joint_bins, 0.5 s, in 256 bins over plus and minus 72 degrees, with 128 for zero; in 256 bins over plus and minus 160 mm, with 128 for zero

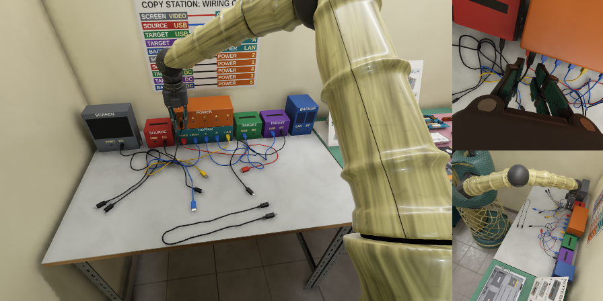R joints 126 14 37 82 -45 -60 49, 872 -86 949, 5 -2 -100, -18 -98 1, 24. Torso joints 555. Base. Head -18 40. Camera 131 -27 1413, 73 -24 -64, -31 -95 0

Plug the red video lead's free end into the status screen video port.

135 140 132 144 119 128 101 118 128 128 128 128 128 128
